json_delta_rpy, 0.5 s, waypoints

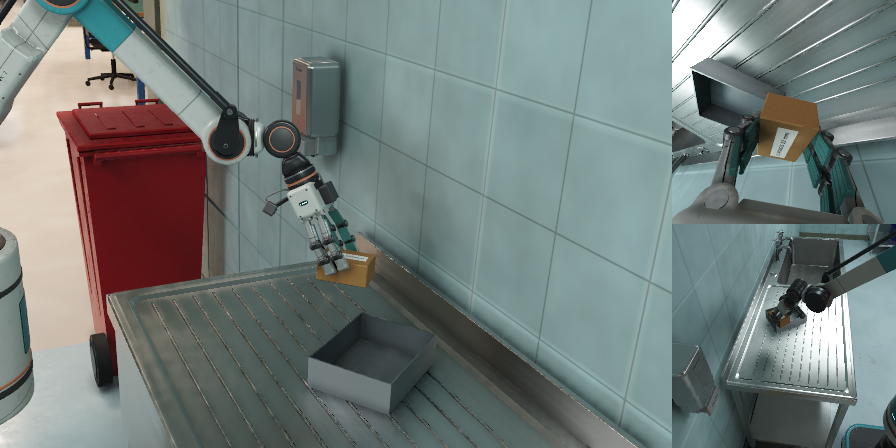R 703 -333 169, 35 -35 -87, 67 74 -3, 66. Camera 86 -1537 760, 42 83 -36, 90 -44 4

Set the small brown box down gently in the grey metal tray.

{"arm": {"position": {"x": -12.0, "y": -154.0, "z": -36.2}, "rotation": {"roll": -0.6, "pitch": -3.3, "yaw": -13.1}, "grip": 0.49}}
